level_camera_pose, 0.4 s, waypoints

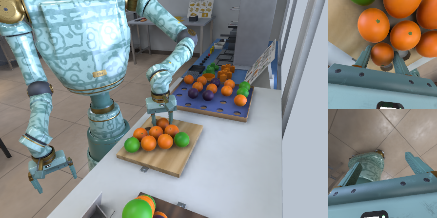R -437 618 516, 0 100 0, -87 0 -50, 110. L -37 498 679, -1 100 0, -99 0 -15, 53. Base. Camera 1385, -3 53 85, 100 6 0
R391655379500600500413500450110 L491624420499600500401500485053 B500500500

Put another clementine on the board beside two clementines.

L491624420500600500401500486068
